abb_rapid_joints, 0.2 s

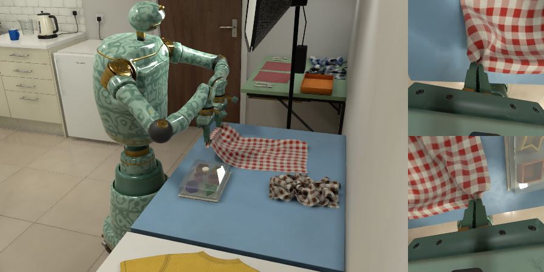R joints 64 30 -68 116 112 -132 125, 410 -104 884, 2 0 -100, 0 -100 0, 2. L joints 77 36 -87 118 103 -108 105, 399 122 859, 2 0 -100, -19 -98 0, 3. Torso joints 302. Base. Camera 888 -1595 1638, -28 86 -43, 95 30 -2
T_ROB_R: MoveAbsJ [64.3,29.7,-67.9,115.6,111.7,-132.0,124.7], vmax, fine, tool0;
T_ROB_R: g_MoveTo 2.3;
T_ROB_L: MoveAbsJ [76.9,36.2,-87.4,117.8,103.0,-107.7,104.5], vmax, fine, tool0;
T_ROB_L: g_MoveTo 2.6;
Set_torso [302.2];
Set_base [0.0,0.0,0.0];

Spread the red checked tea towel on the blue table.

T_ROB_R: MoveAbsJ [68.8,28.9,-67.6,116.0,111.9,-133.7,126.4], vmax, fine, tool0;
T_ROB_R: g_MoveTo 2.7;
T_ROB_L: MoveAbsJ [81.8,36.9,-86.4,118.1,106.1,-109.1,108.4], vmax, fine, tool0;
T_ROB_L: g_MoveTo 3.1;
